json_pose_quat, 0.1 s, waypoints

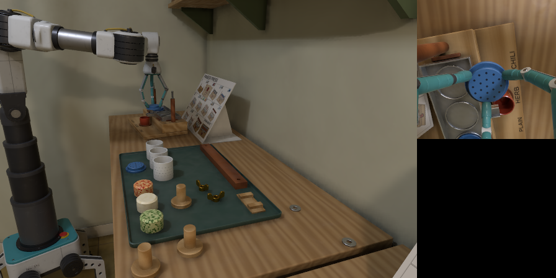R 553 -167 143, -1 0 -100, -60 80 1, 51, tips 0 -31 199, 28 16 199, -28 16 199. Base. Camera -89 -1382 426, 60 74 -32, 78 -63 1
{"arm": {"position": [0.553, -0.167, 0.143], "rotation": [0.006, 0.319, -0.948, -0.001], "gripper": 0.051, "thumb": [0.000, -0.031, 0.199], "index": [0.028, 0.016, 0.199], "middle": [-0.028, 0.016, 0.199]}, "base": [0.000, 0.000, 0.000]}

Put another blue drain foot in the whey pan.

{"arm": {"position": [0.623, -0.110, 0.131], "rotation": [0.000, 0.319, -0.948, 0.002], "gripper": 0.036, "thumb": [0.000, -0.019, 0.197], "index": [0.012, 0.007, 0.195], "middle": [-0.012, 0.006, 0.195]}}
